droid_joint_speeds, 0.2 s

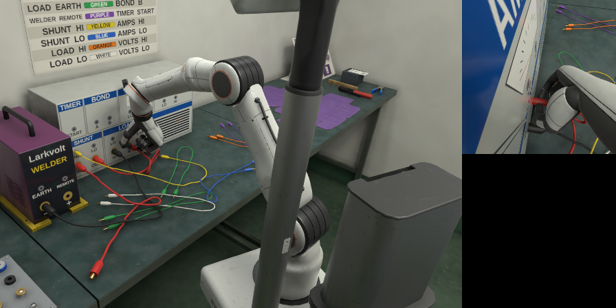R joints -19 32 84 -34 55 106, 761 208 45, 31 49 -81, 20 -87 -45, 3, tips 21 49 154, 26 82 156, 9 64 89, -14 62 79, -32 60 72. Torso joints 410. Base. Camera -440 486 717, 75 -44 -49, -47 -88 8

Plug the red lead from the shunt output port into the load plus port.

[-0.04, 0.14, -0.26, -0.13, 0.32, 0.07, 1.00, 0.000, 0.000, 0.000, 0.000, 0.000, 0.000, 0.000, 0.000, 0.000, 0.000, 0.000, 0.000, 0.000, 0.000, 0.000, 0.000, 0.000, 0.000, 0.00]
